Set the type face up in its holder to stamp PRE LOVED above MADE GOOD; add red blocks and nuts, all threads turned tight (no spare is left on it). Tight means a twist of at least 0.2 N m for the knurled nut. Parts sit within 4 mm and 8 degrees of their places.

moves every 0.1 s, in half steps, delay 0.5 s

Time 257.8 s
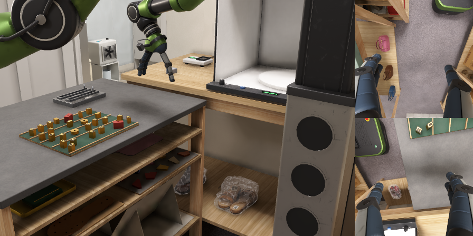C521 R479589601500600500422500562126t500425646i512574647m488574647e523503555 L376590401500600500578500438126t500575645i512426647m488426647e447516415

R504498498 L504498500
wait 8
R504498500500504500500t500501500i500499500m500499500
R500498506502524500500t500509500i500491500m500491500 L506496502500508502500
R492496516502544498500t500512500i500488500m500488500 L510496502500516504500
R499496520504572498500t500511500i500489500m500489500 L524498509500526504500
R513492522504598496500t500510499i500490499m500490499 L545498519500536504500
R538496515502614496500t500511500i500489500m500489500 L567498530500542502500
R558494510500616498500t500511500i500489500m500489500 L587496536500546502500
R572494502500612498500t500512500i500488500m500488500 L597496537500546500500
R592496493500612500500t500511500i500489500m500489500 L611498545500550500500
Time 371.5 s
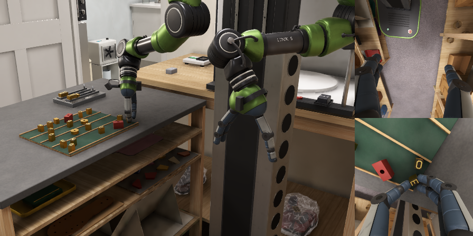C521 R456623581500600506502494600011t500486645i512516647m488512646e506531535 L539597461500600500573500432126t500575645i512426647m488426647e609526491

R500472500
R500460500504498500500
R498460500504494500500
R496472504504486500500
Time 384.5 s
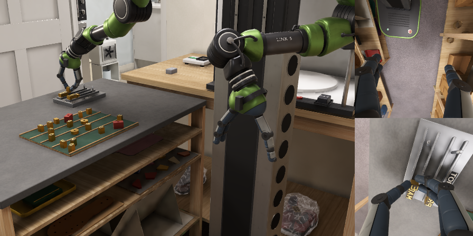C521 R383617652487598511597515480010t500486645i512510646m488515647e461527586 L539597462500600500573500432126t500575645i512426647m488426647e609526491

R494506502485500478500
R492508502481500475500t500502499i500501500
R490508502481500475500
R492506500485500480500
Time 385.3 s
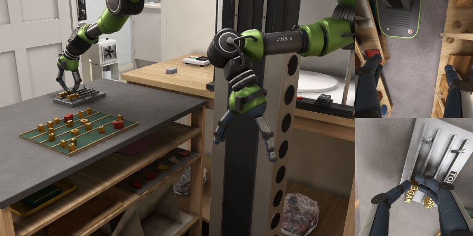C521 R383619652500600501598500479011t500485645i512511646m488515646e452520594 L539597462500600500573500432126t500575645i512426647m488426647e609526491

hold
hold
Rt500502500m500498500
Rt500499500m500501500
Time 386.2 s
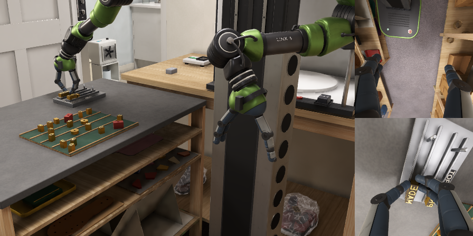C521 R382620652506600497598493479012t500484645i512511646m488515647e446515599 L539597462500600500573500432126t500575645i512426647m488426647e609526491

Ri500504501
hold
hold
R500488500t500499500
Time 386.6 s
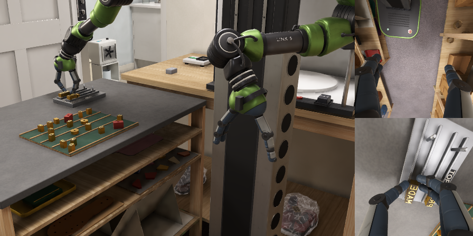C521 R382620652507600497598493479021t500480645i512516646m488519647e446515599 L539597462500600500573500432126t500575645i512426647m488426647e609526491

R500476500i500501500
R500460498
R502452494500496500500
R504458484500486500500
R505472472502470498500
R507488452502446498500
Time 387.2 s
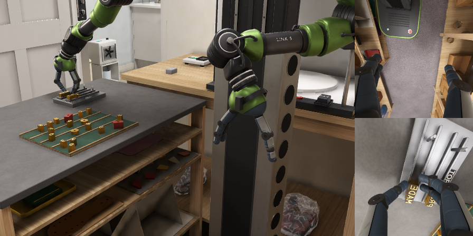C521 R382619652506600497598493479022t500480645i512518647m488519647e447516598 L539597462500600500573500432126t500575645i512426647m488426647e609526491

R508496432504422498500
R510498410506398500500
R513498394508382500500
R513498384508372502500
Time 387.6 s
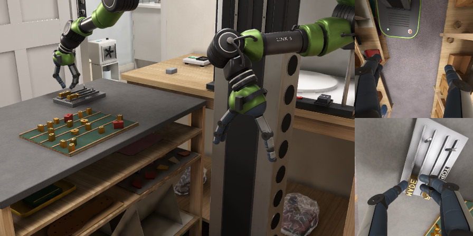C521 R382612651507600498598493483023t500479645i512519647m488519647e452521593 L539597461500600500573500432126t500575645i512426647m488426647e609526491

R513498380506366504500
R515500380504364504500
R515500382504364506500
R515500384502364506500
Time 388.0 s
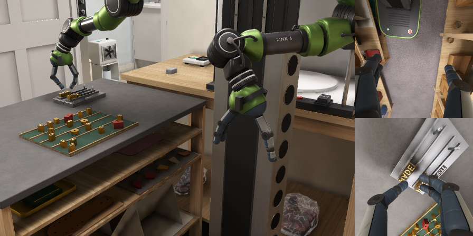C521 R383612640507600504595492529023t500479645i512519647m488519647e456525586 L539597462500600500573500432126t500575645i512426647m488426647e609526491

R515498382502364506500
R515498384500362506500
R515498384498364508500
R513500388496368506500
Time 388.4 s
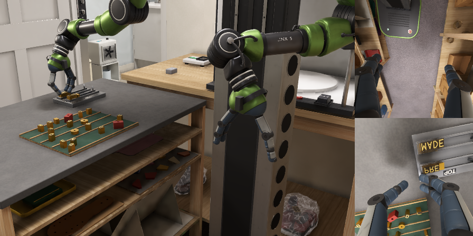C521 R385612620499599512548490587023t500479645i512519647m488519647e460529578 L539597461500600500573500432126t500575645i512426647m488426647e609526491

R513500394496378506500
R510502410496396504500
R510508430496416504500
R507520452496442502500
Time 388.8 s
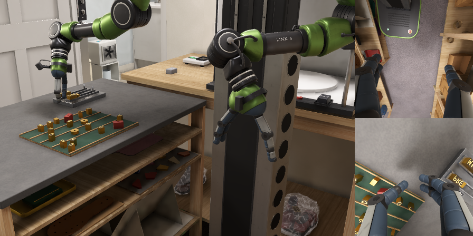C521 R387612600486599508471488595023t500479645i512519647m488519647e462531571 L539597461500600500573500432126t500575645i512426647m488426647e609526491

R505530472496464500500
R502530486498482500500
R502522494
R500512498
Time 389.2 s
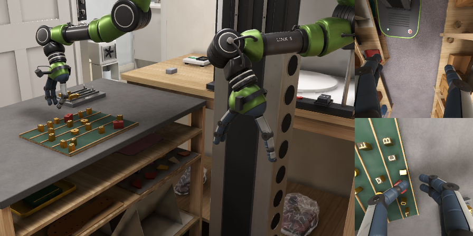C521 R389612581482598493415488551023t500479645i512519647m488519647e462532566 L539597461500600500573500432126t500575645i512426647m488426647e609526491

hold
hold
hold
hold
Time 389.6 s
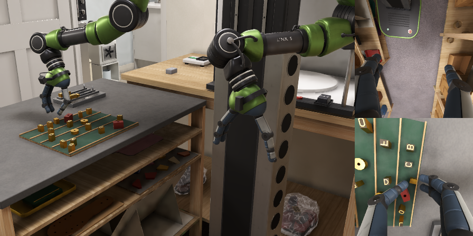C521 R389617577483598489408488536023t500479645i512519647m488519647e460531566 L539597461500600500573500432126t500575645i512426647m488426647e609526491

hold
hold
hold
R502502502
R500508504500502502500
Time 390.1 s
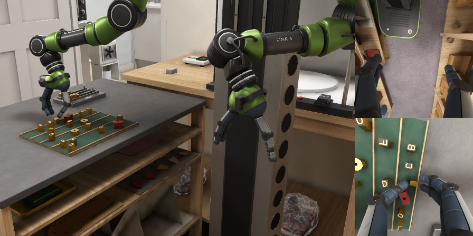C521 R389618577483598489408488536023t500479645i512519647m488519647e460531566 L539597461500600500573500432126t500575645i512426647m488426647e609526491

R500518504
R500526504t500504500i500496500m500495500
R502526502t500505500i500495500m500494500
R500520500t500505500i500495500m500494500
Ri500498500m500499500
Rt500503499i500498499m500497499
Rt500504498i500497499m500496498
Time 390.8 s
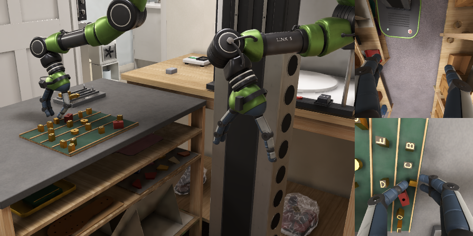C521 R389621578482598489408487537019t500481645i512518647m488517647e459531566 L539597461500600500573500432126t500575645i512426647m488426647e609526491

Rt500505498i500497499m500495498
Rt500504499
hold
hold
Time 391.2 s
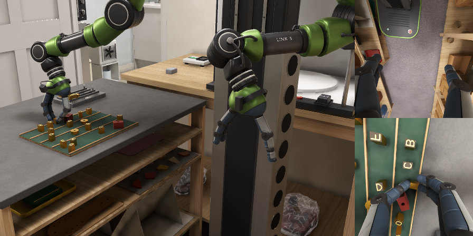C521 R389623578482598489408487537013t500484646i512514647m488515647e457530567 L539597461500600500573500432126t500575645i512426647m488426647e609526491

R502488500
R502476500
R502458502
R502446504500504500500
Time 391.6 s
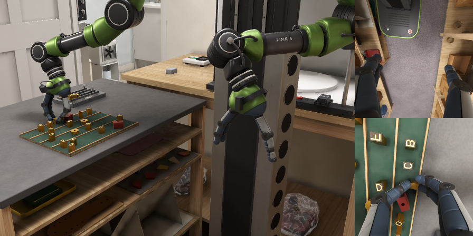C521 R389623578482598489408487537011t500485645i512512646m488514647e457530567 L539597461500600500573500432126t500575645i512426647m488426647e609526491

R502438514500516500500
R501438526498530498500
R499452548496554498500
R498470568494578496500
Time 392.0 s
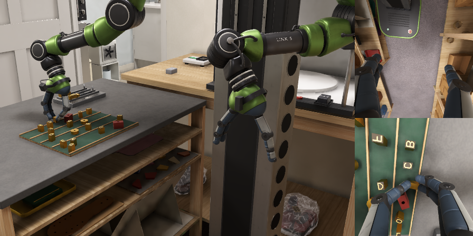C521 R389620578482598489408487537011t500485645i512512646m488514647e459531566 L539597461500600500573500432126t500575645i512426647m488426647e609526491

R498486590492602496500
R497494604492620496500
R497498614490630498500
R497498618490636500500
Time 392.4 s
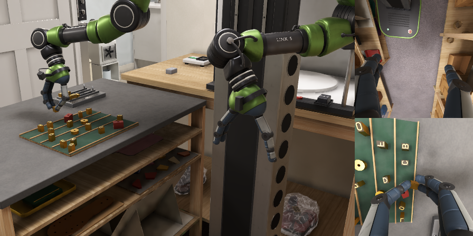C521 R388610582481598491415488551011t500485645i512512646m488515647e462532567 L539597461500600500573500432126t500575645i512426647m488426647e609526491

R499496618490638504500
R499496618490638506500
R499498618492638508500
R497498618492638510500
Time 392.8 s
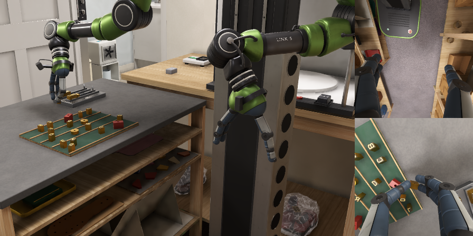C521 R387609601481598500472494596011t500485645i512512646m488515647e463531572 L539597461500600500573500432126t500575645i512426647m488426647e609526491

R497498618496638512500
R495498616498636512500
R495498612500632512500
R495498606502624512500
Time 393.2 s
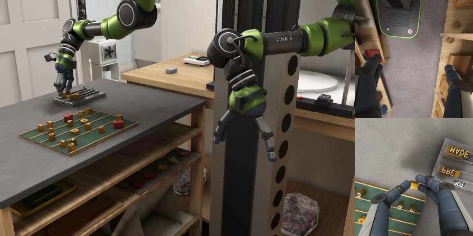C521 R387609619482598509541499591011t500485645i512511646m488515647e467532575 L539597461500600500573500432126t500575645i512426647m488426647e609526491

R496500590506606510500
R496502572506584508500
R495512548506558504500
R497522528504534502500
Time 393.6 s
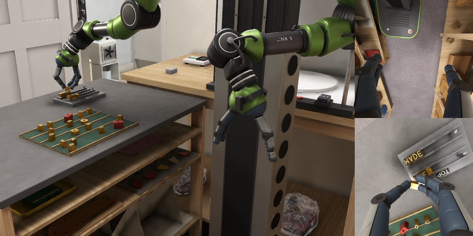C521 R386609641489597519596506526011t500485645i512511646m488515647e469532576 L539597461500600500573500432126t500575645i512426647m488426647e609526491

R498524512504516502500
R500520504
R502510500502502500500
R502504500
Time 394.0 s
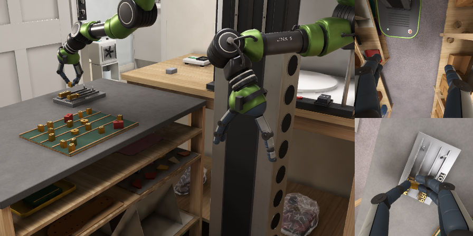C521 R385610653496597525597510479011t500485645i512511646m488515647e465530579 L539597462500600500573500432126t500575645i512426647m488426647e609526491

hold
hold
hold
hold
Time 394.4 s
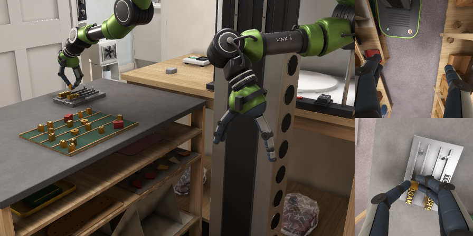C521 R385613654496596526596511474011t500485645i512511646m488515647e463529580 L539597462500600500573500432126t500575645i512426647m488426647e609526491

hold
R500498498502498498500
R498500498502496498500
R498508498502496498500
R498514498
R500518498
R502516498
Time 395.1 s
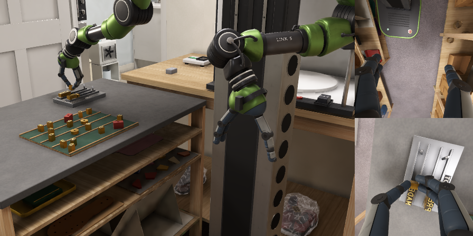C521 R385614654497596526596510474011t500485645i512511646m488515647e462529581 L539597462500600500573500432126t500575645i512426647m488426647e609526491

R504512498
R506508498
R506504498500500498500
R504504498496500494500
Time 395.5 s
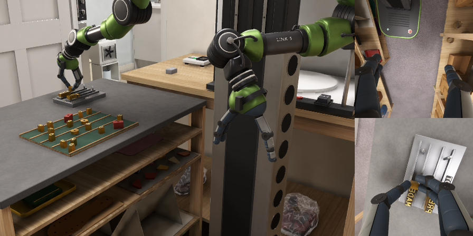C521 R385616654498596527597509476011t500485645i512511646m488515647e461528582 L539597462500600500573500432126t500575645i512426647m488426647e609526491

R500506498492500486500
R494508500485500478500
R492508502481500475500t500502499
R492506502481500475500t500503499
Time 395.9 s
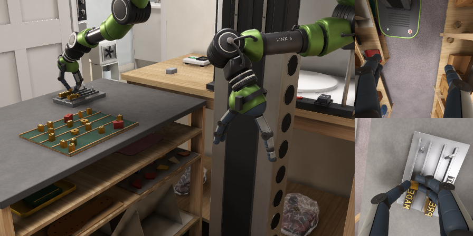C521 R385618654498596527597509476011t500485645i512511646m488514647e461528582 L539597462500600500573500432126t500575645i512426647m488426647e609526491

R494504500485500480500
R496504496490500486500t500502500
hold
Rt500501500
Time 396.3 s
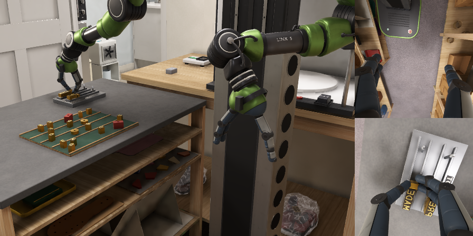C521 R384620654509598519597496476011t500485645i512511646m488514647e454524587 L539597462500600500573500432126t500575645i512426647m488426647e609526491

hold
Rm500494498
hold
hold
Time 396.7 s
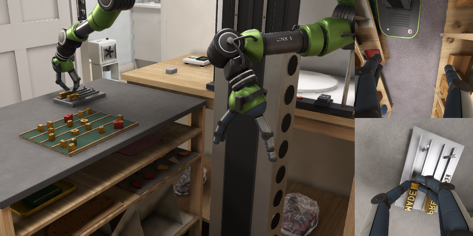C521 R383620654517598514596487476010t500486645i512511646m488515647e446518594 L539597461500600500573500432126t500575645i512426647m488426647e609526491

R500498500
hold
hold
hold
hold
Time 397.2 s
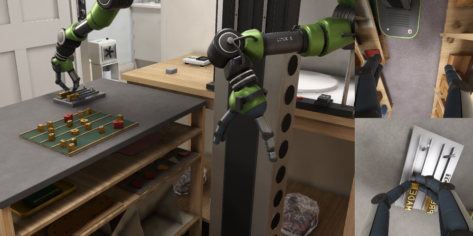C521 R383620654517598514596487476010t500487644i512511646m488515647e446517594 L539597462500600500573500432126t500575645i512426647m488426647e609526491

hold
hold
hold
hold
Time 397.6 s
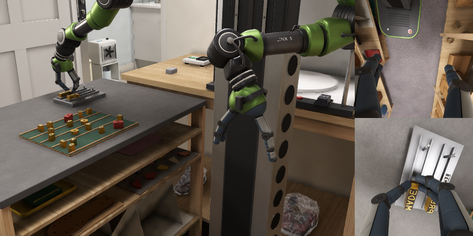C521 R383619654517598513596486476010t500486645i512511646m488515647e446517594 L539597461500600500573500432126t500575645i512426647m488426647e609526491

hold
Rt500501500m500498500
Rt500500499i500501500m500501500
Rt500498500i500502500m500502500
Rt500497500i500504500m500504500
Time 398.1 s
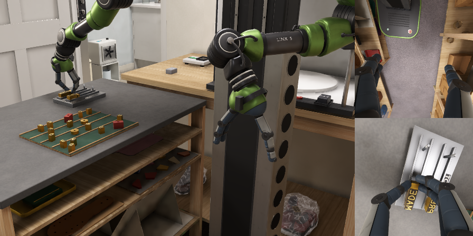C521 R383619654517598513596486476011t500486645i512511646m488515647e446517594 L539597461500600500573500432126t500575645i512426647m488426647e609526491

Rt500497500i500504500
Rt500497500i500504500
Ri500504501
hold
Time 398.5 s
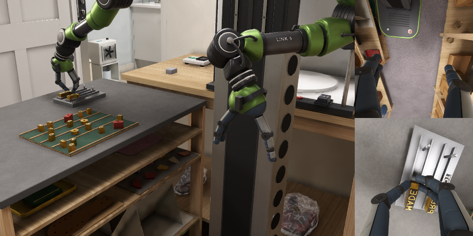C521 R383620654517598513596486476012t500485645i512512646m488516647e446517594 L539597462500600500573500432126t500575645i512426647m488426647e609526491

Rt500499500m500500499
hold
Ri500501500
hold
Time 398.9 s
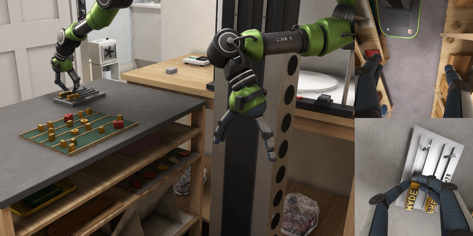C521 R383620654517598514596487476020t500481645i512517646m488520647e446517594 L539597462500600500573500432126t500575645i512426647m488426647e609526491

Rt500499500
hold
R504494498
R504488496
R506476496
R504460496500498500500
R506454492502492500500
R510462484500482500500
R519478467500462500500
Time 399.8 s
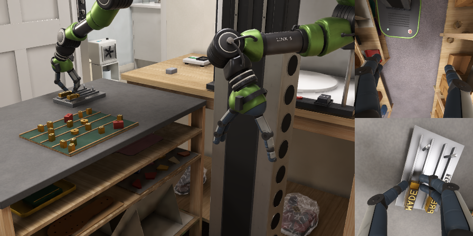C521 R383619654517598514596487476023t500480645i512519647m488519646e447518593 L539597462500600500573500432126t500575645i512426647m488426647e609526491

R529490451500438500500
R538496433500414500500
R548498417500394500500
R551498407500380498500
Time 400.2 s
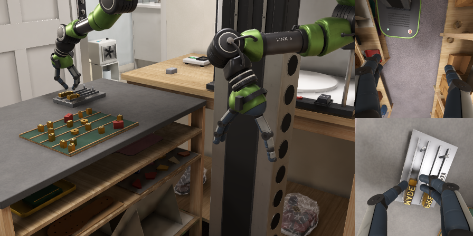C521 R384613654517598514597487479023t500479645i512519647m488519646e452523589 L539597462500600500573500432126t500575645i512426647m488426647e609526491

R555498400500372498500
R555498400500368498500
R555500398500368498500
R555500400500368498500
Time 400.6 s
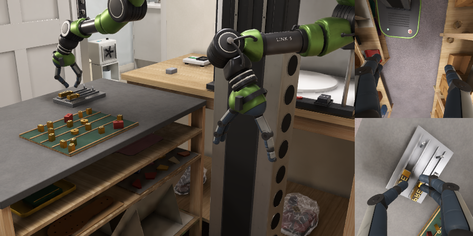C521 R389612643509597520596486523023t500479645i512519647m488519646e462529580 L539597462500600500573500432126t500575645i512426647m488426647e609526491

R555500398502368496500
R557500400502366496500
R557500400504366496500
R557500400504368498500
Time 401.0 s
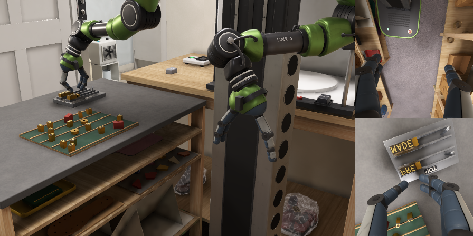C521 R397611629495597523562485577023t500479645i512519647m488519646e472533572 L539597461500600500573500432126t500575645i512426647m488426647e609526491

R555500400504368500500
R555500400502368500500
R553500403502366500500
R553500403502366500500
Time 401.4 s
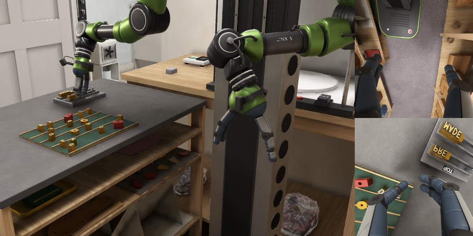C521 R406611612481597515490483598023t500479645i512519647m488519646e479535565 L539597461500600500573500432126t500575645i512426647m488426647e609526491

R553500403500366498500
R553500401500366496500
R551500401500366496500
R549500403500368496500
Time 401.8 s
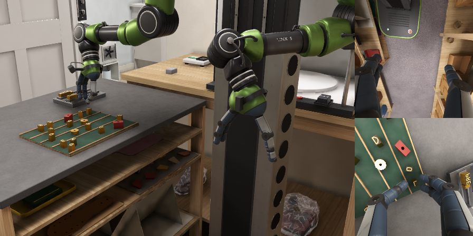C521 R415611595475597500425480563023t500479645i512519647m488520646e487536558 L539597461500600500573500432126t500575645i512426647m488426647e609526491

R547500407502372494500
R544500415502384494500
R536504429502404496500
R529512445502428496500
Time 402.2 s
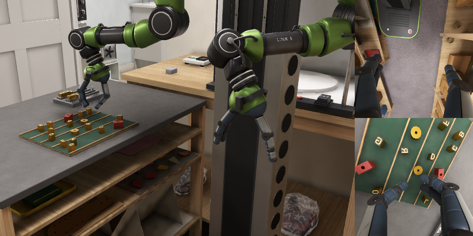C521 R424612578483597483402481491023t500479645i512519647m488520646e496535554 L539597461500600500573500432126t500575645i512426647m488426647e609526491

R517526466502454498500
R511532480502474498500
R504530492502488498500
R502520498502496498500
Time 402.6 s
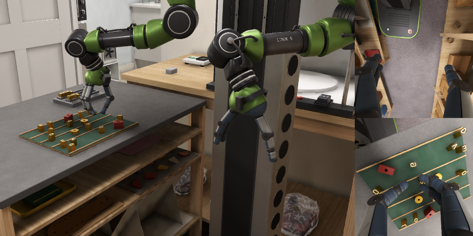C521 R433612561502598478437485424023t500479645i512519647m488520646e504534557 L539597461500600500573500432126t500575645i512426647m488426647e609526491

R500510500
hold
hold
hold
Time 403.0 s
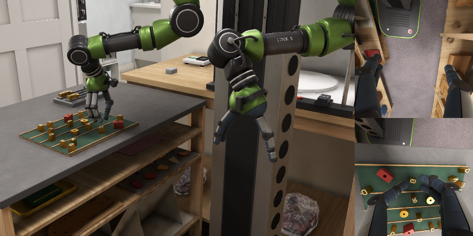C521 R435616556509598481455487412023t500479645i512519647m488520646e505534559 L539597461500600500573500432126t500575645i512426647m488426647e609526491

hold
hold
hold
hold
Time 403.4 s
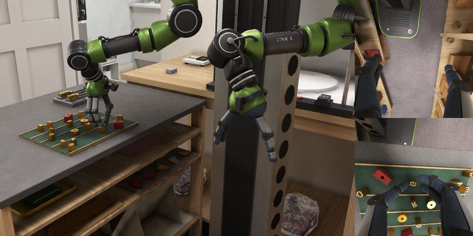C521 R435618556509598482455488411023t500479645i512519647m488520646e504534559 L539597461500600500573500432126t500575645i512426647m488426647e609526491

hold
R500500502
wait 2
R500504500500498500500
R498510500502496500500
R498518500
R500524500t500503500i500496500m500497500
R502524500t500504500i500495500m500496500
R500520500t500504500i500495500m500496500
Rt500504500i500496500m500496500
Rt500504500i500497500m500496500
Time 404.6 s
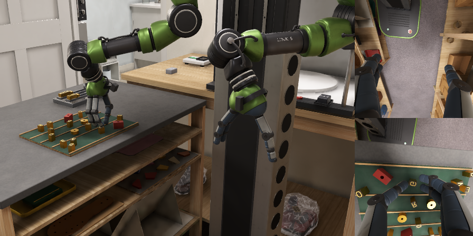C521 R435619556509598482456488411023t500479645i512519647m488520646e503534559 L539597461500600500573500432126t500575645i512426647m488426647e609526491

Rt500502499i500498499m500499499
Rt500503499i500498499m500497499
hold
Rt500503499i500498500m500496499
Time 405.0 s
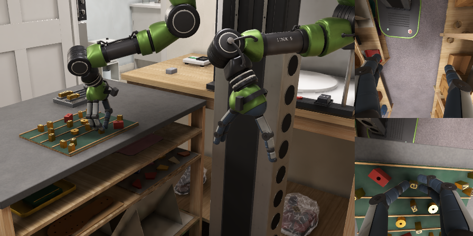C521 R435623556509598483457488411014t500484645i512514647m488516646e502534559 L539597461500600500573500432126t500575645i512426647m488426647e609526491

hold
hold
R502490502496500502500m500496499
R502478502494500502500
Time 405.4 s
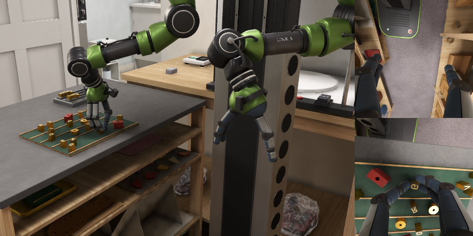C521 R435623556509598483457488411011t500485645i512512646m488515646e502534559 L539597461500600500573500432126t500575645i512426647m488426647e609526491

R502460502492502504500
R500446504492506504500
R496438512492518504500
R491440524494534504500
